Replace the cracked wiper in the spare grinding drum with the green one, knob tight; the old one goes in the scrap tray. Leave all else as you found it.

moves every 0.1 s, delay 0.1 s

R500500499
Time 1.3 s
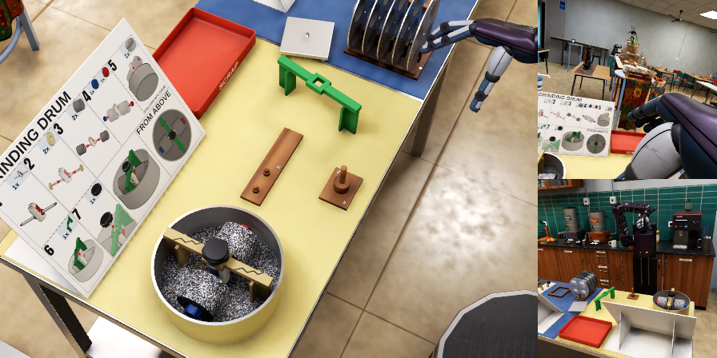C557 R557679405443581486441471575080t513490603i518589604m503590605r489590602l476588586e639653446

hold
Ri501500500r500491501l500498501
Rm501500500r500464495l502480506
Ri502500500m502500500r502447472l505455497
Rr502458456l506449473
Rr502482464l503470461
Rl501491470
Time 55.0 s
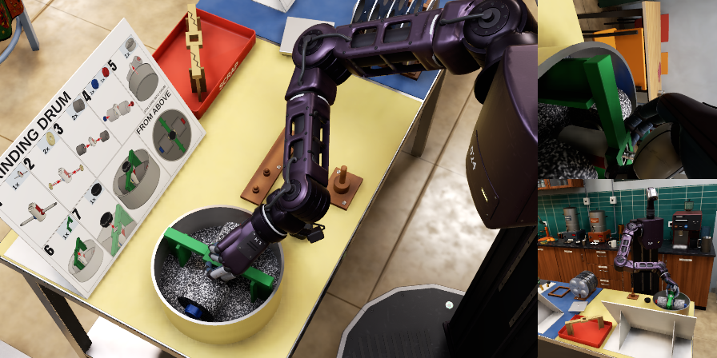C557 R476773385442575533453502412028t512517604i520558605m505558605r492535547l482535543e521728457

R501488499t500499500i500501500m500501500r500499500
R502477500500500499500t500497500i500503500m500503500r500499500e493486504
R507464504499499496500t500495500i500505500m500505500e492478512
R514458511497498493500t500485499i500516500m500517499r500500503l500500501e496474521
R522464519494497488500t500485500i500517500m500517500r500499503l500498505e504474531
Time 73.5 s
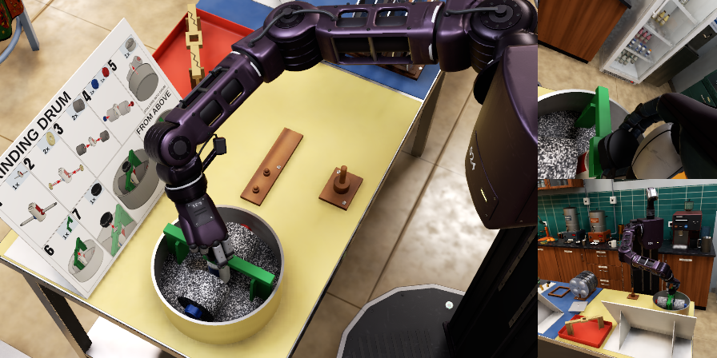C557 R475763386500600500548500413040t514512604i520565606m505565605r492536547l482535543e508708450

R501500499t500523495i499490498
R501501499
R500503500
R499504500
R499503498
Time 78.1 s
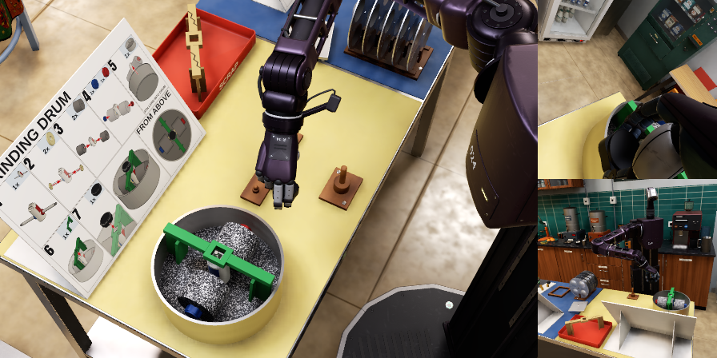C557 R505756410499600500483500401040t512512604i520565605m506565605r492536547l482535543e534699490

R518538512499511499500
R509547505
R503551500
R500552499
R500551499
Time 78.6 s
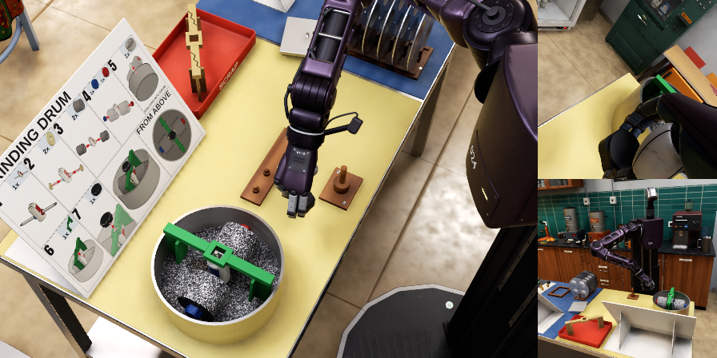C557 R511777415500600499471500404040t512512604i520565605m506565605r492536547l482535543e542705493

R501548500
R501537500e495517490
R501526499e496511493
R500516499e497507495
R500511499e499505497
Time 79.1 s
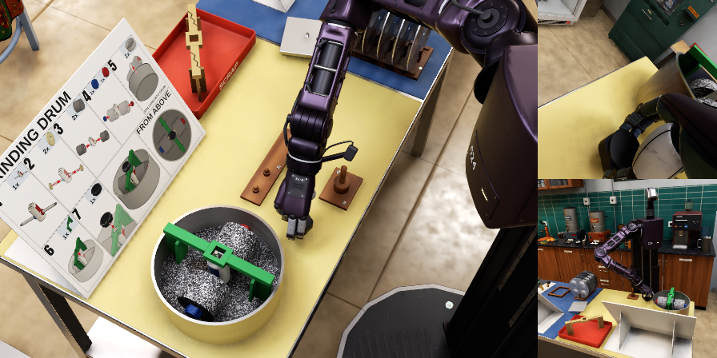C557 R511796415500600499471500404040t512512604i520565605m506565605r492536547l482535543e539715488

Re500503498
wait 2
Rt502526494
hold
Rt501513498i500495499m500493498
R501499499t499500500i500499500m500499500
R501498499t500498500i500502500m500502500
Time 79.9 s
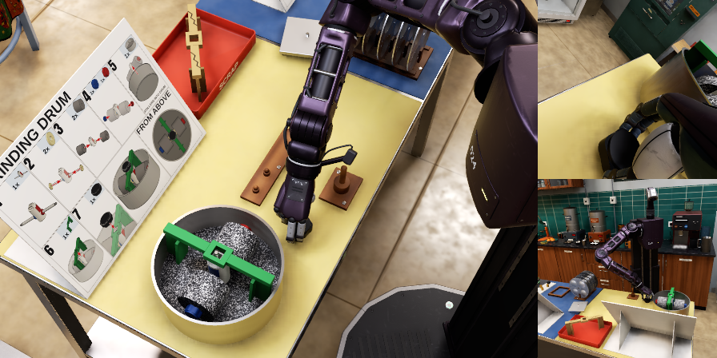C557 R511798415500600500471500404041t513511604i520565605m506565605r492536547l482535543e539717487

R501498499t500496500i499504500m500504500
R500492499t500491499i500511500m500511500r500500501l500500501
R500483499t500492500i500509500r500497503l500499504
R500471499t500496500i500505500m500505500r500499505
R501459499r500499503l500499502
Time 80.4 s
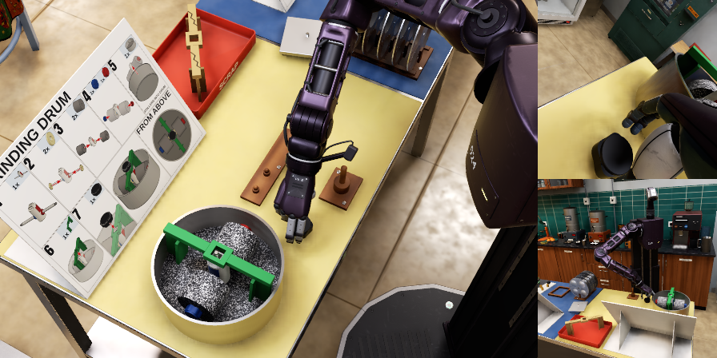C557 R511793415500600500471500404061t512502604i520575605m506576605r492534549l482534545e539715488

R501450499501501500500r500500502l501499503
R500445498t500501500r500500502
R497445496501501502500r500500502
R493446492502501504500r500500502l500500502
R485452486504502508500r500500502e489484498
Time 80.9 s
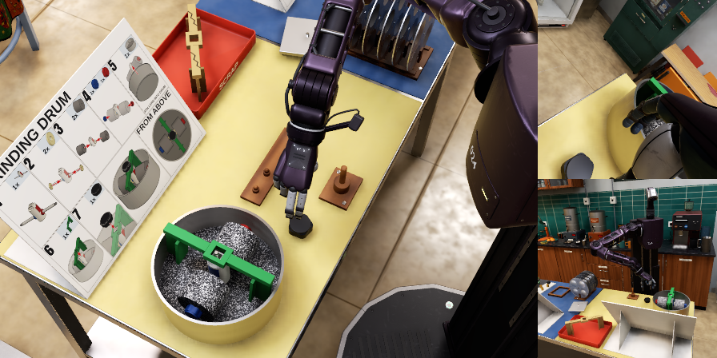C557 R510768415498600501469500405060t512503604i520575605m506576605r492534553l482533549e542705494

R477462479505503512500
R472475474507503515500
R469487471507504517500
R468496471508504518500
R468500471508505518500
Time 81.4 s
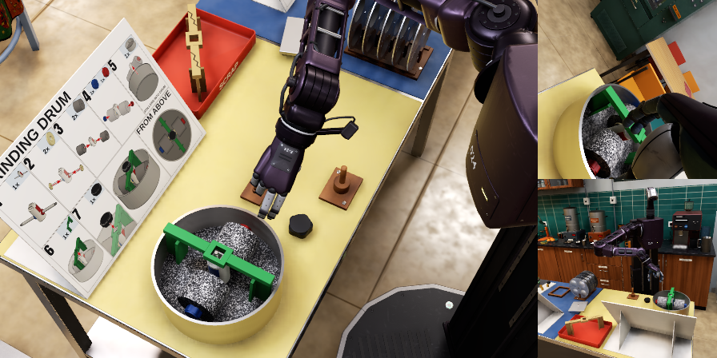C557 R498754404476596511464502407060t512503604i520575605m506576605r492534555l482533550e531702487

R469502471507505518500
R469502471507505519500
R469504472508504518500
R471507473508504517500e480514462
R478513479506503513500
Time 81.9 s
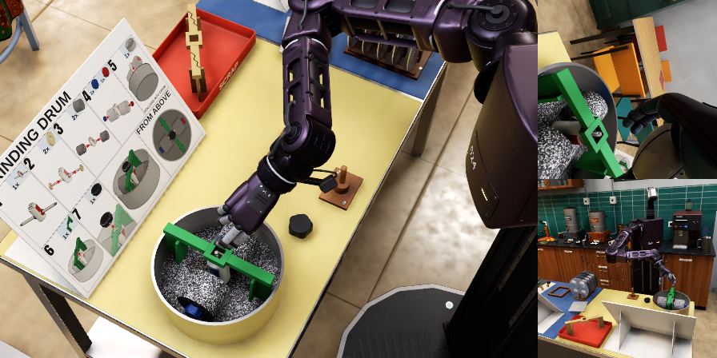C557 R481755391450583525456501410060t512503604i520575605m506576605r492534555l482533550e518711469

R488517488503501508500
R496516496
R500509499
hold
hold
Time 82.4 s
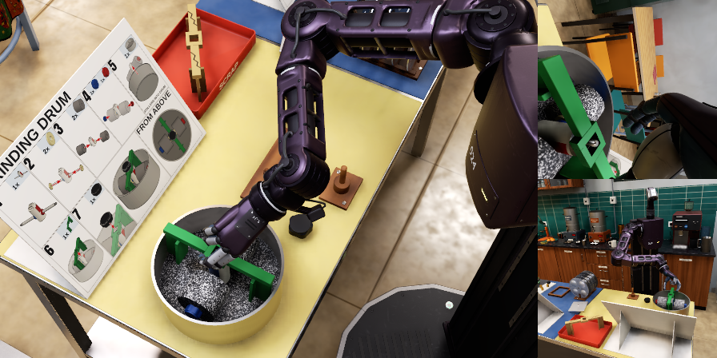C557 R476760387443577529455500411060t512503604i520575605m506576605r492534555l482533550e516716461

hold
R502510499501501501500t500504500i500496500m500496500
R502520499t501511500i500494500m500495500l500500499
R502524499501501502500t500503500i500497500m500497500l501500500
R501521499t501514499i500493500m499493499r500500499l500500499
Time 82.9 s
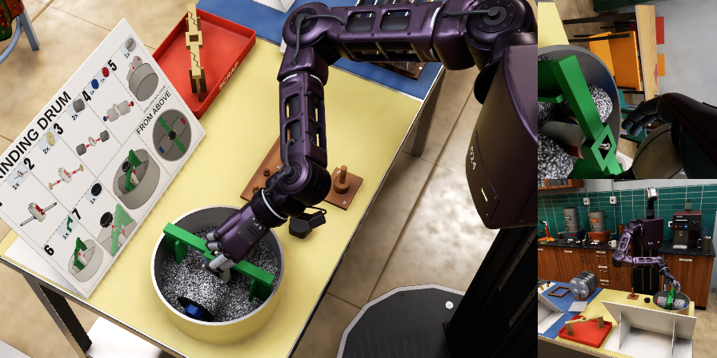C557 R476765386443576530454500411050t513509604i520571605m506572605r492534555l482533550e516719460

R502514499t500497500i500501500m499500500r500500501l500500501
Rt500496500
Rm500503501
hold
hold
R500500499t500506500i500495500m500495500
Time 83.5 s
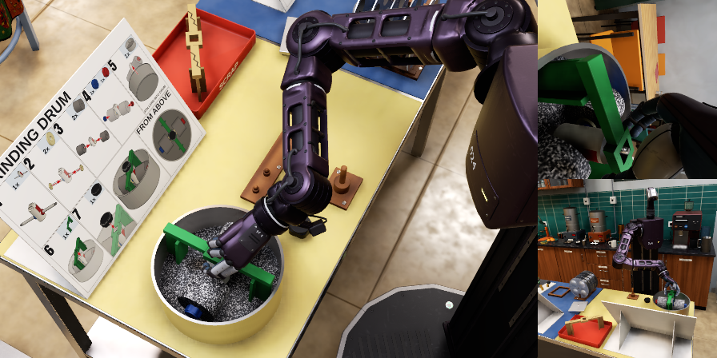C557 R477770386442575531454500411051t513507604i520572605m505572605r492534556l482533551e518722459

Rt500506500
Ri500495500m500495500
R501500499t500504500i500495500m500495500
Rt500504500i500495500m500495500
Rt500504500i500495500m500495500
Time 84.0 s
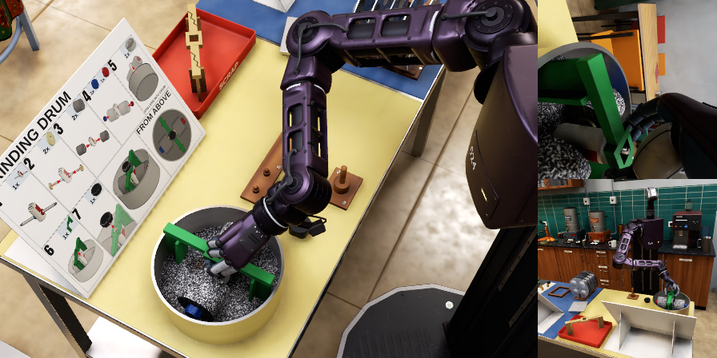C557 R476770386442575531454500411038t513514604i520564605m505564605r492534556l482533551e518722459

R501499499t500504500i500495500m501495500
R501498499t500504500i500495500m501495500
R501496499t499500500i501500500m500499500
R500496499t500509498i500497499m499496498r500500499l500500499
R500496499t501518496i499493498m499493497r500500497l500500498
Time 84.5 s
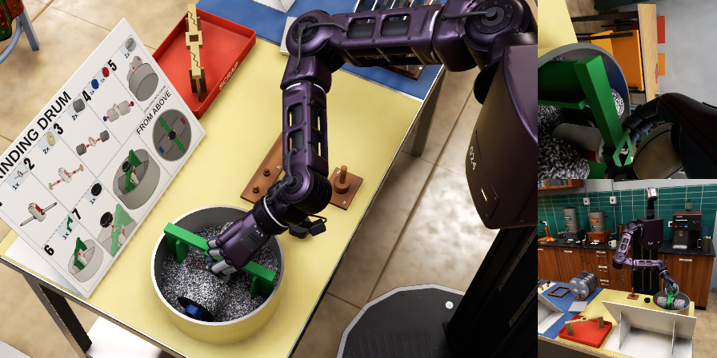C557 R476769386442575531454500411032t513516605i520561605m505560606r492534556l482533551e518722459

R501497499t502523493i498489497m500490496l501500498
Rt502522494r500500497l501500498
Rt502522494i499488497m500488496l501500498
R501499499r500500498l500500498
Rr500500498l500500498
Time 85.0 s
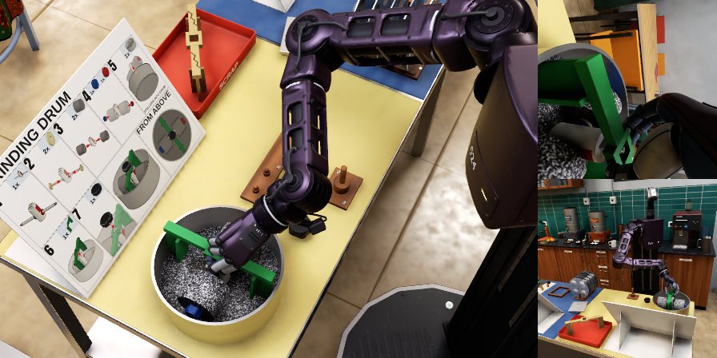C557 R476769386442575531453500411029t513518604i520560605m506559605r492534552l483533547e518722459

hold
R499499498501501498500m499489496r500500498l500500498
R496500497502502494500
R494501496502502493500
R496502497r499501499l500501499
R499503498
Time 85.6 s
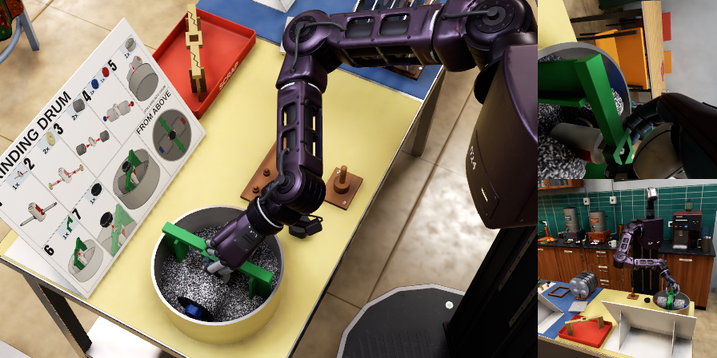C557 R475769386447578533452505412029t513518604i520560605m505559605r492533549l482533545e516720457

R501503499
R502502499r500501499l500501499
R503501499
R504500499
R504500500
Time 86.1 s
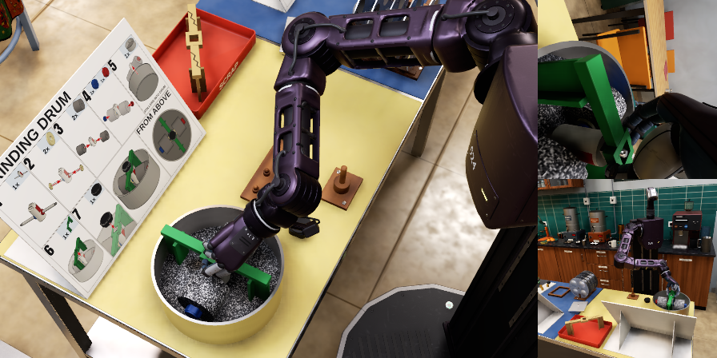C557 R475770386448579533452505413029t513518604i520560605m505559605r492535548l482535543e516721457

R504500500
R503500500r500501499e499497501
R502500499
R501501499
R500501499
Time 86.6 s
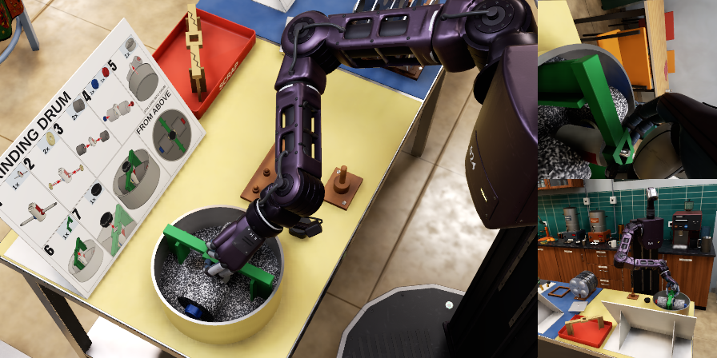C557 R476771386448579533452505412029t513518604i520560605m505559605r492536547l482535543e516720457

hold
hold
hold
R501501499
R501503499
R501504499
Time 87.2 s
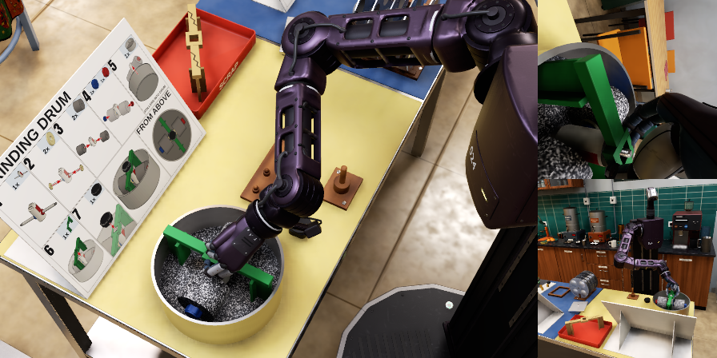C557 R476771386448579533452505413029t513518604i520560605m505559605r492536547l482535543e516720457

R500504499
hold
R501502499
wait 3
R501500499t501512498i499494499m500494499
Rt501500500i500500501m500499500
Rt500498500i500502500m500502500
Rt500496500i500504500m500504500
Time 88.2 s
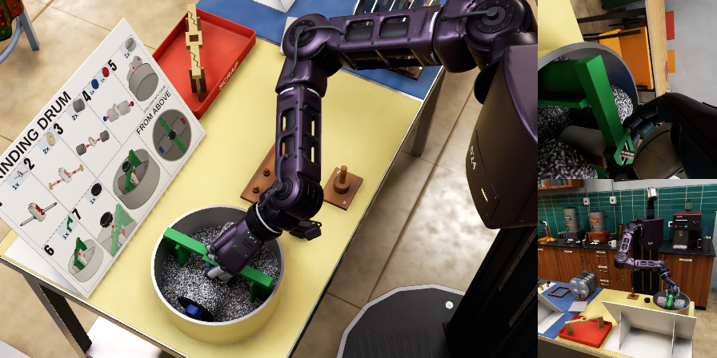C557 R476773386448579533452505413030t512517605i520560605m505560605r492536547l482535543e516721457

R500499500t500490500i500511500m500511500r500500501l500500501
R500497500t500483500i500517500m500518500r500497503l501498502
R501488499t500487500i500513500m500514500r500498505l500499504
R502478499r500499503l500499503
R506466504499499498500r500500502
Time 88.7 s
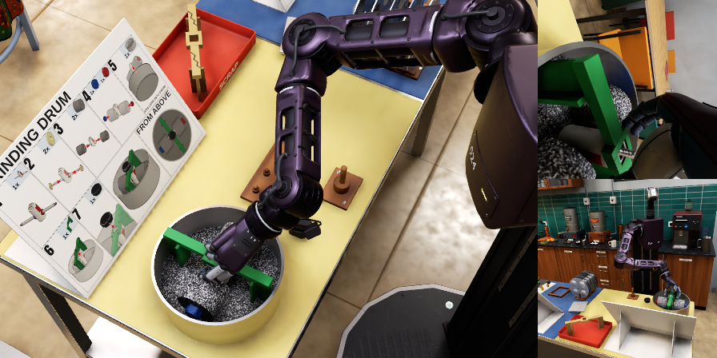C557 R476771386448579533452505413063t512501605i520577606m505577606r492534550l482533545e516721457

R513460509497498494500r500500502l500500501
R522465518495497489500l500500501
R530476525493496486500r500500502l500500501e514476539
R534489529491495484500r500500502l500500501e522478544
R536499529491495483500t500501500l501500501e528484543
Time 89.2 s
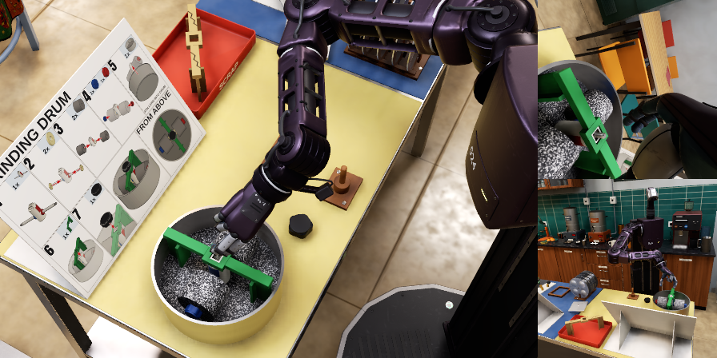C557 R483756392457586526456505410066t512499605i520578606m505579605r492534553l482533548e518711468

R535509528491495482500r500500502l501500501
R535517528491495482500r500500501l500500501
R535523529491495482500l500500501
R535528529491496483500
R530533525492496485500
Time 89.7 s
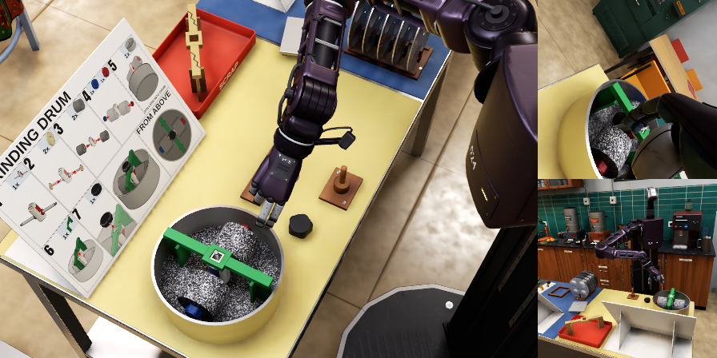C557 R501761406482598510465503406065t512500605i520578606m505579605r492534555l482533549e532705487

R524538519493497488500
R515540512496498492500
R509540506498499496500
R504533501
R502525500500500499500
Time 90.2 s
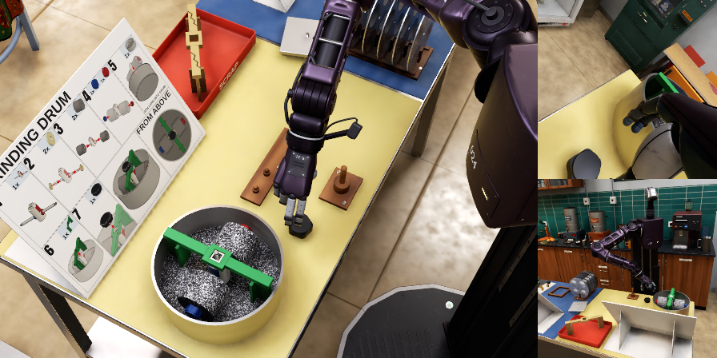C557 R511779415499600500470500405065t512500605i520578606m505579605r492534555l482533550e541708492

R500514500
R500505499
hold
hold
hold
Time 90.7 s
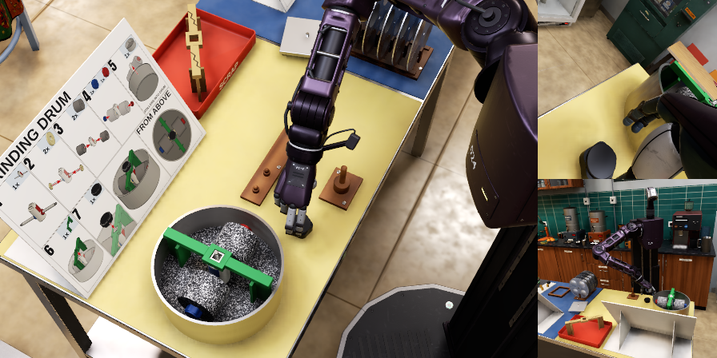C557 R511786415500600500470500405065t512500605i520578606m505579605r492534555l482533550e541711491

hold
R500500499
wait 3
R501507499t500502500m500499500
R501516499t501510501i500496501m500495500r500500499l500500499
R501523500t500503500i500499500m500498500r499500500l500500501
R500524500t500510500i500495500m500495499r500500499l500500499
R501521500t500498499i500499499m500499500r500500501l500500501
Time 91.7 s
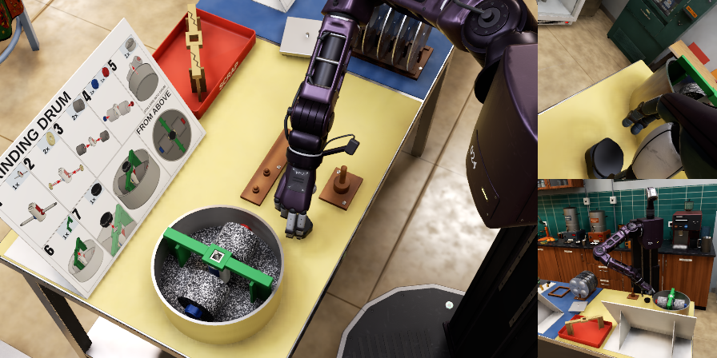C557 R511791415500600500470500405057t513506605i520576606m505576605r492534555l482533549e540713490

R501515499t500503500m500497500r500501500
R501508499t500495500m500501501r500500501
R500503499m500501500
hold
hold
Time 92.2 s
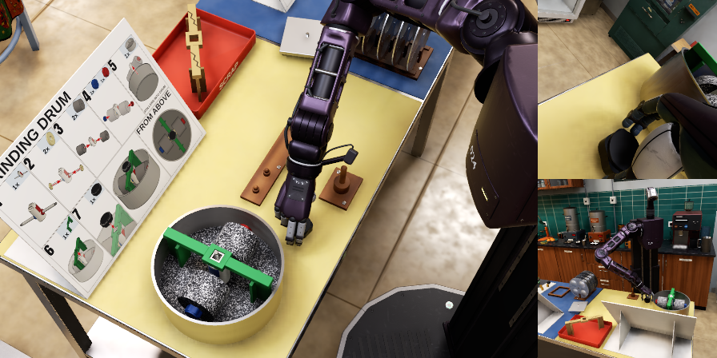C557 R511798415500600500470500405056t513505605i520575605m505574606r492534556l482533550e540717488

hold
R500500499t500510500i500488500m500488500
R500501499
Rt500509500i500495500m500495500
Rt500499500
Rt501515498i499493499m500493498r500500498l501500499
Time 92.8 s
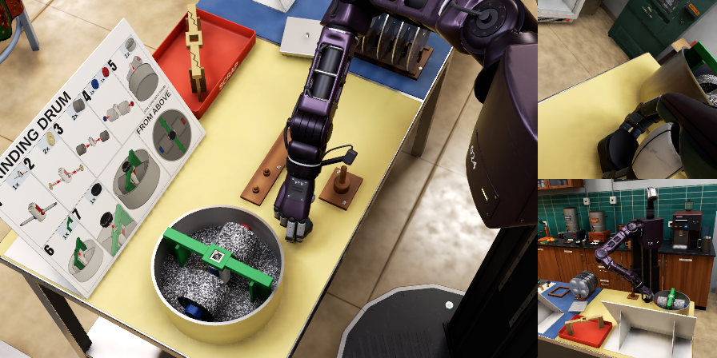C557 R511798415500600500470500405044t513510605i520567605m505567606r492534556l482533550e539717488

Rt502530492i499484497m500484495l501500498
R501498499t504540486i498479495m500480493r500500497
R501496499t503538486l501500498
R500494499i498478495m499478493r500500498l500500498
R500493499t502533489i498480496m499480494r500500498l500500498
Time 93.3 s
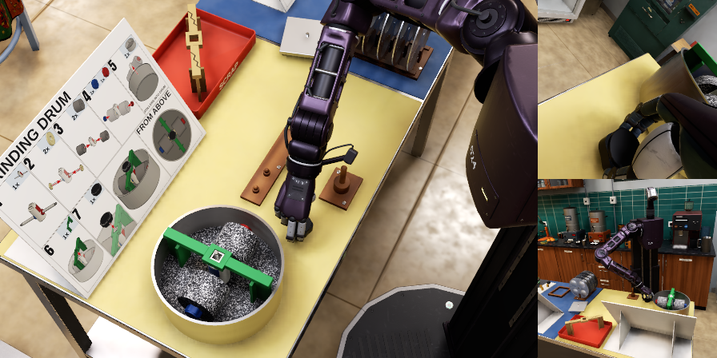C557 R511797415500600500470500405039t513513605i520565605m505566605r492533553l483533548e540717488

R500494499t502527493i498484497m500484496r500500498l500500498
Rt501522495i498489498m501488497r500500498
Rt501516497i499492499m501491498r500500498l500501498
Rt500512498i499494499m500493498r500500498
Rt500510499i499495499m500494499r500501498l500501498
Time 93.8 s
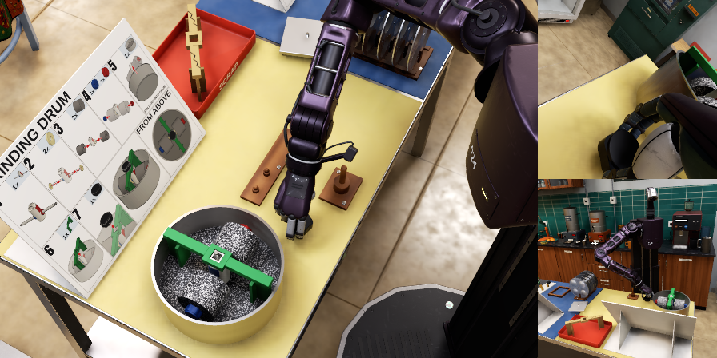C557 R511795415500600500470500405041t513511604i520564605m505565605r492533550l482534545e540716488

R501495499t500513499i499494499m500493499
R501485499t501520497i499491499m500490498l500501499
R501471500t502530493i499487498m500486496r500501499
R501459499t503531492i498485497m500485495e502476511
R500450499t502530492i498486497
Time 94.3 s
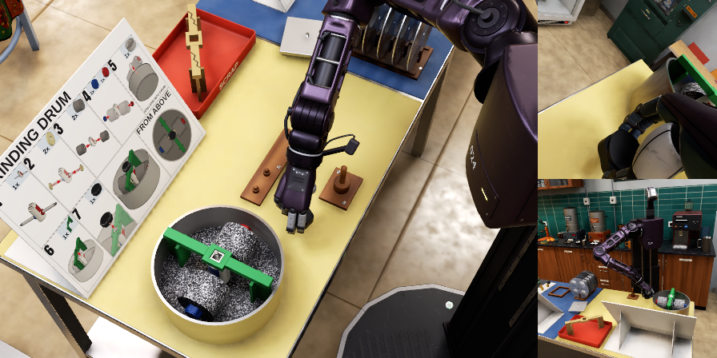C557 R511788416500600500470500405040t513511605i521564606m505564606r492535548l482535543e541713490

R500446499t502527494i498487497m499486496r499501499
R498445497500498500500t502524495i499488498m499487497
R495446494500496500500t502521496i499490498m500489497
R488456489500492500500t501518497i499491499m500490498r500501500
R479470482500486499500t500516498i499493499m500492498
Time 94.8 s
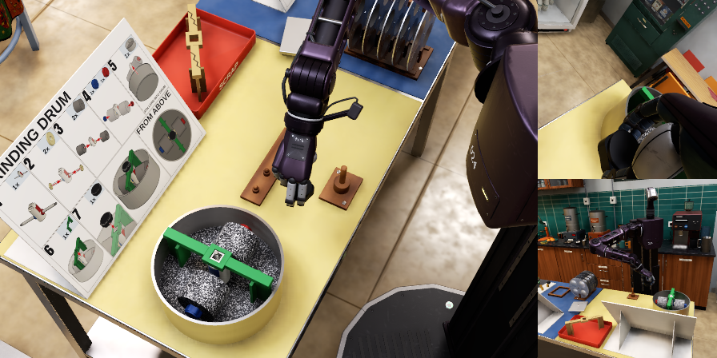C557 R510762414499600500473500404040t513511605i520564605m505564606r491536547l482535543e542701495

R472485477500482499500t500514498
R468493474500481500500i499493499
R469498474500481500500t501518497i499492498m500491497
R470500475500481500500t501520496i499491498m500490497
R470500475500480501500t501523495i499489498m500489496
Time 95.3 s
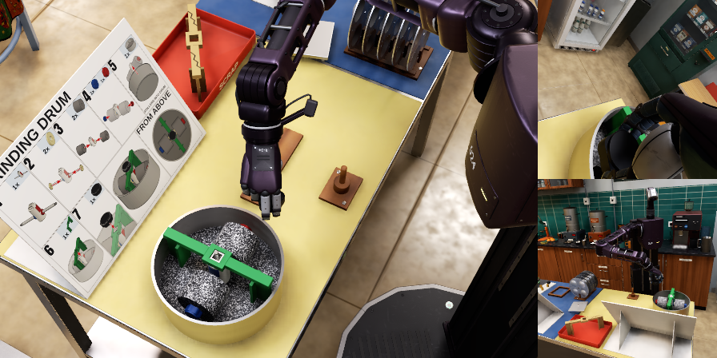C557 R496756403501600500503500400040t513511605i520564605m505564606r491536547l482535543e527700484

R470500475500481501500t501526494i498488498m500487496
R470499475500481501500t502527494i498487498
R470499475500481500500
R472502476500481501500t501526494e476502455
R475507479500483501500t501524495i499489498m500488497
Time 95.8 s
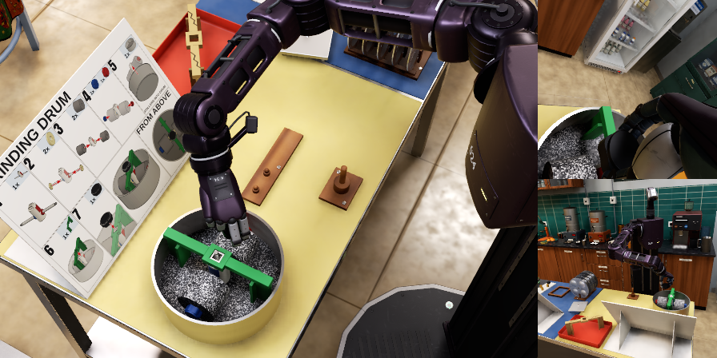C557 R481756391501600500535499406040t513511605i520564606m505564605r491536547l482535543e513704465

R482512485501488501500t501522496m500489497
R492516491501494501500t501521496i499490498
R498514497500498501500t501520496i499491498m500490497
Rt501519496
R501502500t501519497
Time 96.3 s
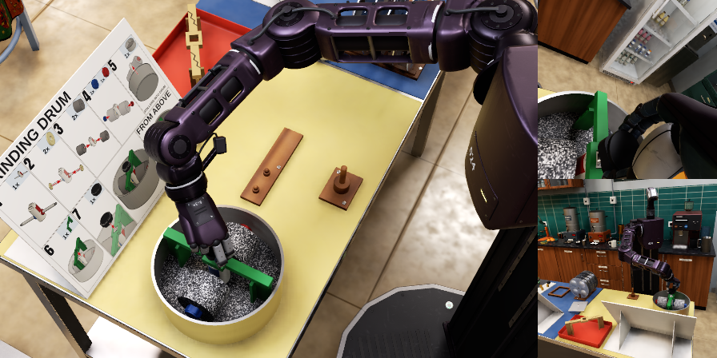C557 R475762386500600500549500413040t513511605i520564605m505564605r491536547l482535543e508706450

Rt501522496i499490498m500489497
Rt501526495i498488498m500488497
Rt501526494m500487496
R501500499
R502502498t502524495
R501504498
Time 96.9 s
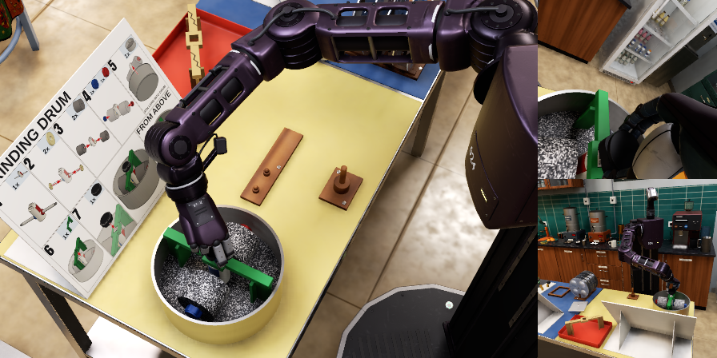C557 R475763386500600500549500413040t513511604i520564605m505564605r491536547l482535543e508707450

R500504498i499489498m500488497
R500502498t501522496m500489497
R501501498
R502501498t500521496i499490498
R503501498t500520496m500490497
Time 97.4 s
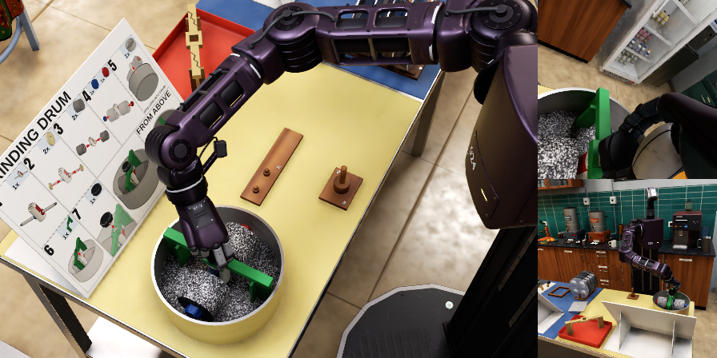C557 R475764386500600500549500413040t513511605i520564605m505564605r491536547l482535543e508708449

R504500499i499491498
R503500501
R501500502t502524495i499490498m500489497
R500500501t502526495i498489498m500488497
R499500500
